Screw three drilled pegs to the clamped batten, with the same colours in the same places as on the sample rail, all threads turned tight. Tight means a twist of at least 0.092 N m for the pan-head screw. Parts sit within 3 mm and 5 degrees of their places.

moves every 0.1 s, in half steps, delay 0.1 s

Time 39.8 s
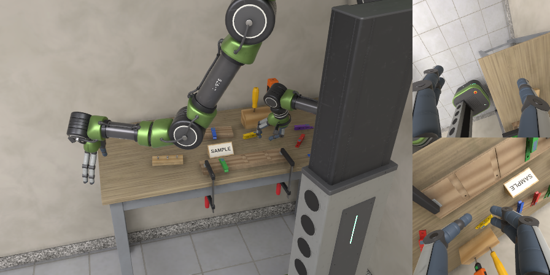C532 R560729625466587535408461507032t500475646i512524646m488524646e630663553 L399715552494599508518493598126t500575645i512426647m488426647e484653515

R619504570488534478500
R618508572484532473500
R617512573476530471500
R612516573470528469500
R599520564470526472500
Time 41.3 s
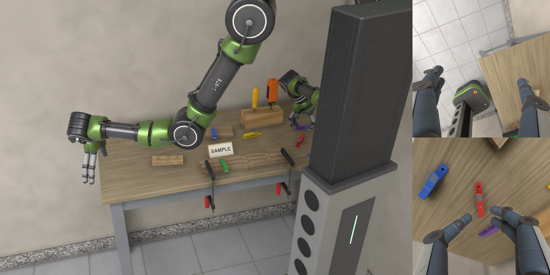C532 R601734650506598517412497547032t500475646i512524646m488524646e617662571 L399715552494599508518493598126t500575645i512426647m488426647e484653515

R503500499
hold
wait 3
R500502500
hold
hold
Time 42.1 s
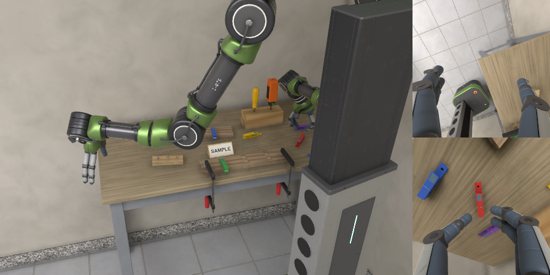C532 R601734650506598517412497547032t500475646i512524646m488524646e617662572 L399715552494599508518493598126t500575645i512426647m488426647e484653515

hold
R507522504
R509546508
R511566512
R510570514
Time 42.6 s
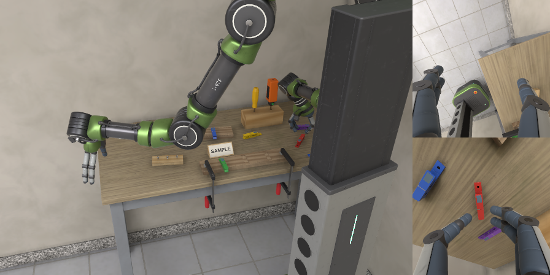C532 R601739651506598517412497547032t500475646i512524646m488524646e617662573 L399715552494599508518493598126t500575645i512426647m488426647e484653515

R508560510500500500500
R506546506
R505526503
hold
hold
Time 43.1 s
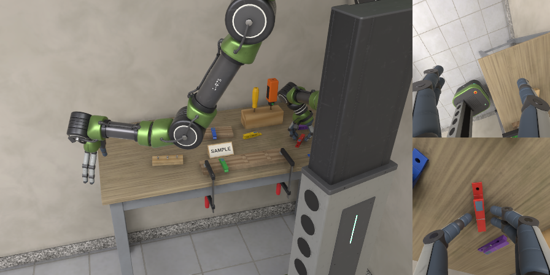C532 R603750653506598516412498547032t500475646i512524646m488524646e615661578 L399715552494599508518493598126t500575645i512426647m488426647e484653515

hold
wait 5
Rt500505500i500496500m500496500
hold
Rt500505500m500496500
Rt500505500i500496500m500496500
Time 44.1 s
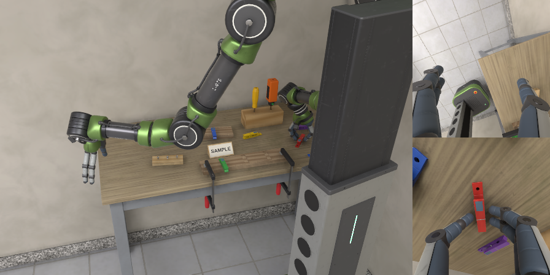C532 R603750653506598517412497547025t500479646i512521646m488521646e615661579 L399715552494599508518493598126t500575645i512426647m488426647e484653515

Rt500505500i500496500m500496500
Rt500505500m500496500
Rt500505500i500496500m500496500
Rt500505500i500496500m500496500
Rt500501500m500496500
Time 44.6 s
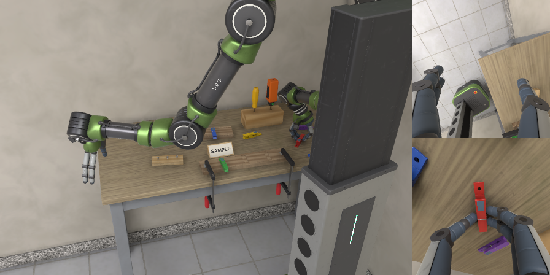C532 R603750653506598517412497547014t500485646i512517646m488516646e615661579 L399715552494599508518493598126t500575645i512426647m488426647e484653515

Rt500502499i500499500m500499500
Rt500507497i500497498m500496498
Rt500511495i500494497m500494497
Rt500511495i500493497m500492497
Ri500492498
hold
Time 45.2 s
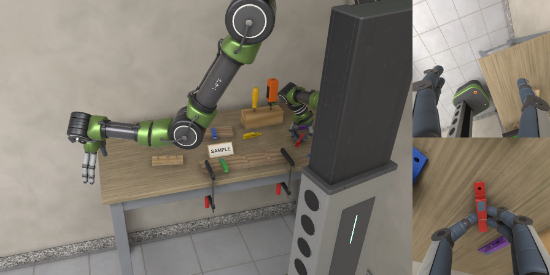C532 R603750653506598517412497547011t500487645i512516646m488515646e615661579 L399715552494599508518493598126t500575645i512426647m488426647e484653515

Rt500509497
Ri500492497
hold
R501496498
R501482498
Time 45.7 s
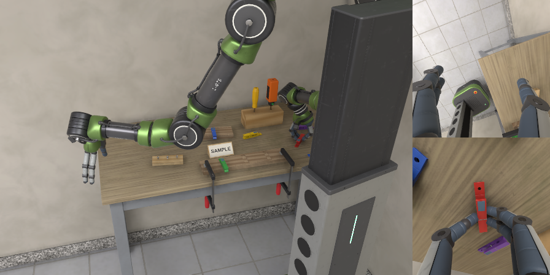C532 R603750653506598517412497547011t500487645i512516646m488515646e615661579 L399715552494599508518493598126t500575645i512426647m488426647e484653515

R498466499500504500500
R483452497505518508500
R464446494509534515500
R438450494515550526500
R418456496516560531500
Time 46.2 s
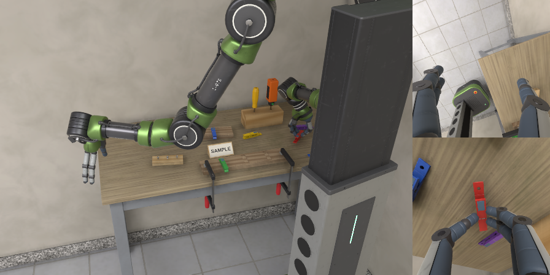C532 R600743653504598518416493554011t500487645i512515646m488515646e616661576 L399715552494599508518493598126t500575645i512426647m488426647e484653515

R409466495515566536500
R409474495510568537500
R414480491504568538500
R419484487501570540500
R423488480494570539500
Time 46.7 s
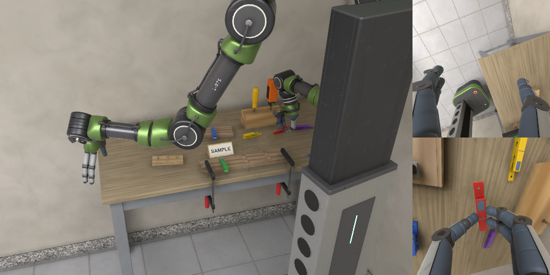C532 R581736652492595529453471583011t500487645i512515646m488515646e615662574 L398715552494599508518493598126t500575645i512426647m488426647e484653515

R428492476490570539500
R432492469487570536500
R438494463483570534500
R442496457479572529500
R448498451477572526500
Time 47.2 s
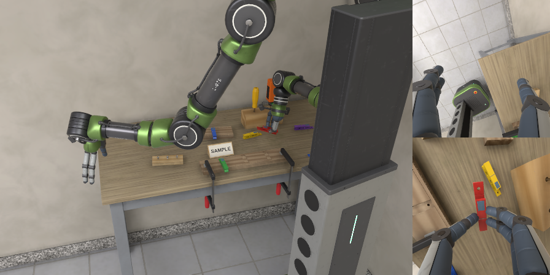C532 R565734647483594530508471595011t500487645i512515646m488515646e616662571 L399715552494599508518493598126t500575645i512426647m488426647e484653515

R452500444473572521500
R457500437468570518500
R461502431465570511500
R463502427464570505500
R467506420462568497500
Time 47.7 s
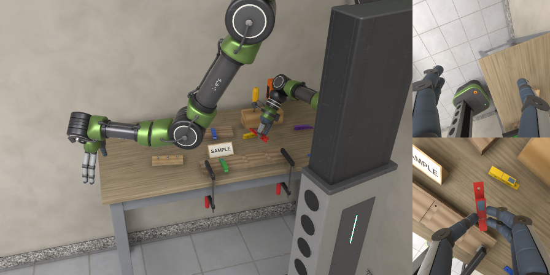C532 R555734635483596520559493581011t500487645i512515646m488515646e619663566 L399715552494599508518493598126t500575645i512426647m488426647e484653515

R471508418460566489500
R473512415458562481500
R475516416459560474500
R478518430465552473500
R481518448473544476500
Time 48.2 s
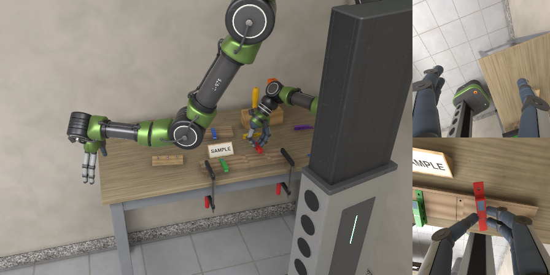C532 R548736618497600497589504545011t500487645i512515646m488515646e620663562 L399715552494599508518493598126t500575645i512426647m488426647e484653515

R490514468482528484500
hold
hold
hold
R501498498
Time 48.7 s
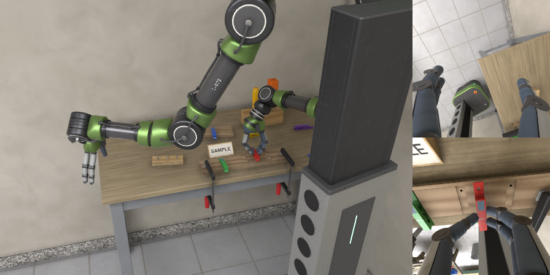C532 R546739610507598484597498526011t500487645i512515646m488515646e618663564 L398715552494599508518493598126t500575645i512426647m488426647e484653515

Rt500508497i500492497m500491497
hold
hold
hold
R489502488500500496500
R474506477500500493500
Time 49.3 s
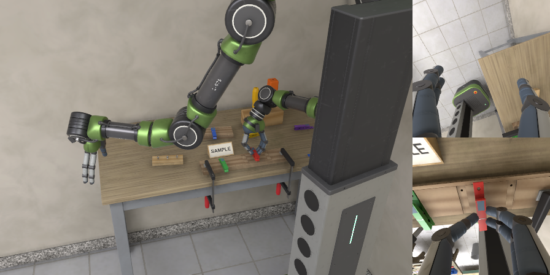C532 R545739610507598484597498526011t500487645i512515646m488515646e618663564 L398715552494599508518493598126t500575645i512426647m488426647e484653515

R461508468501500491500
R459510467501502491500
R468514473500500493500
R480518483500500496500
R494520491
